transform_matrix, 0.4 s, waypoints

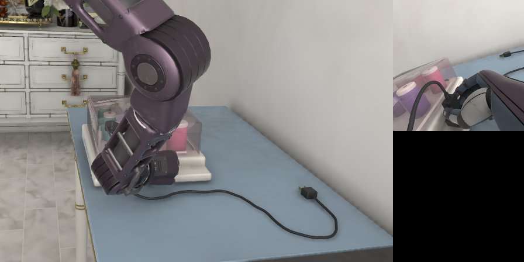R 389 -233 47, 70 59 -40, 67 -74 8, 17, tips 20 25 104, 19 56 105, 5 54 105, -9 36 47, -18 35 43. Base. Camera -449 -709 418, 87 40 -30, 44 -90 7
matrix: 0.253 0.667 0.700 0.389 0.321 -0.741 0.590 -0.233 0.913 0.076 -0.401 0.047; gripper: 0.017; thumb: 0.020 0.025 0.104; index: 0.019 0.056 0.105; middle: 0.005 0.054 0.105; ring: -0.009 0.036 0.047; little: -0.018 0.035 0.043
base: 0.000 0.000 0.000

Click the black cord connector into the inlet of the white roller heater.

matrix: 0.294 0.670 0.682 0.390 0.291 -0.742 0.604 -0.233 0.910 0.021 -0.413 0.052; gripper: 0.003; thumb: 0.018 0.049 0.095; index: 0.018 0.041 0.101; middle: 0.005 0.042 0.100; little: -0.018 0.034 0.044
